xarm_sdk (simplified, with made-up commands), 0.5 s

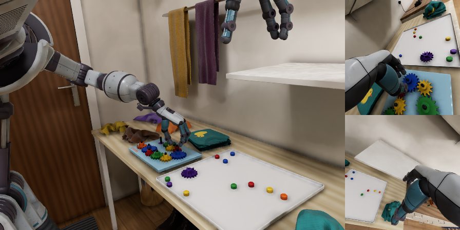R 566 -352 525, 0 0 -100, 100 0 0, 119, tips 21 -14 152, 30 130 154, 6 130 155. L 565 177 90, 2 -1 -100, -76 65 -2, 29, tips 21 -34 153, 34 -83 154, 9 -83 154. Camera 165 -845 518, 35 90 -26, 92 -38 -8
right.set_servo_cartesian([566.3, -352.3, 525.0, -180.0, 0.0, 90.0])
right.set_gripper_position(850)
right.move_thumb(21.3, -13.6, 151.9)
right.move_index(29.9, 129.6, 153.6)
right.move_middle(5.7, 130.3, 154.5)
left.set_servo_cartesian([564.5, 176.6, 90.1, -178.8, 0.4, -130.3])
left.set_gripper_position(207)
left.move_thumb(21.2, -33.7, 152.5)
left.move_index(33.7, -82.8, 154.2)
left.move_middle(9.3, -83.1, 154.1)

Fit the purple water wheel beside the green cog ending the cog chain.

right.set_servo_cartesian([566.1, -352.4, 524.7, -180.0, 0.0, 90.0])
right.move_thumb(21.2, -13.5, 151.9)
right.move_index(30.0, 129.5, 153.6)
left.set_servo_cartesian([551.3, 53.1, 73.4, -178.9, 0.2, -146.2])
left.set_gripper_position(208)
left.move_thumb(21.5, -34.0, 152.5)
left.move_index(33.6, -82.9, 154.2)
left.move_middle(9.3, -83.8, 154.2)
